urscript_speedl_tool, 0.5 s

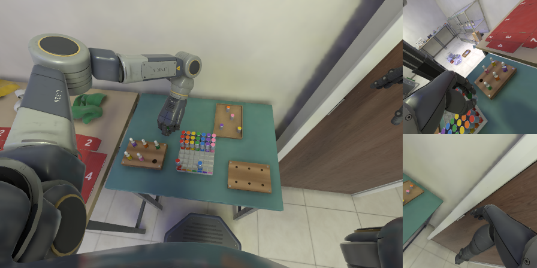R 465 335 297, 0 100 0, 12 0 99, 96, tips 15 -12 123, 21 106 124, 4 106 125, -13 107 122, -28 104 102. L -121 545 353, -8 100 -1, 42 4 90, 8, tips 15 -35 124, 24 -57 125, 6 -58 125, -10 -43 56, -22 -42 51. Base. Head 7 59. Camera 1545, 0 86 51, 100 0 0

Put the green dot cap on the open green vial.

speedl(in_tool([0.001, -0.001, -0.001, 0.00, 0.00, 0.00]), a=5) # right
rq_move(0) # right
set_thumb([0.000, 0.000, 0.000]) # right
set_index([0.000, 0.000, 0.000]) # right
set_middle([0.000, 0.000, 0.000]) # right
set_ring([0.000, 0.000, 0.000]) # right
set_little([0.000, 0.000, 0.000]) # right
speedl(in_tool([0.077, -0.075, 0.009, 0.02, 0.07, -1.97]), a=5) # left
rq_move(255) # left
set_thumb([0.000, 0.000, 0.000]) # left
set_index([0.000, 0.000, 0.000]) # left
set_middle([0.000, 0.000, 0.000]) # left
set_ring([0.000, 0.000, 0.000]) # left
set_little([0.000, 0.000, 0.000]) # left
set_base([0.000, 0.000, 0.000])
set_head([0.00, 0.00])
